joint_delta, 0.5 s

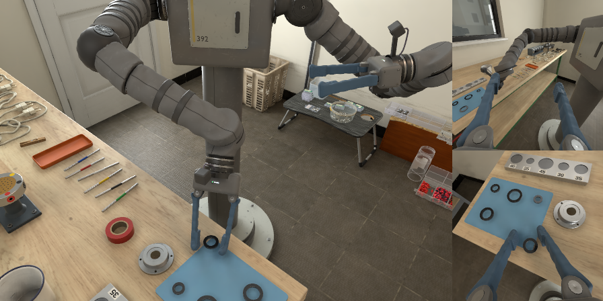R joints 90 3 -113 79 -149 79 75, 670 42 23, 61 -6 -79, -10 -100 0, 44. L joints 8 52 17 115 -77 102 -93, 390 262 288, 4 -98 -17, -99 -2 -17, 124. Camera 1094 119 634, -77 -7 -63, -10 100 0

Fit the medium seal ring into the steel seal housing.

R500591511600510361395501 L501500499500500500500500
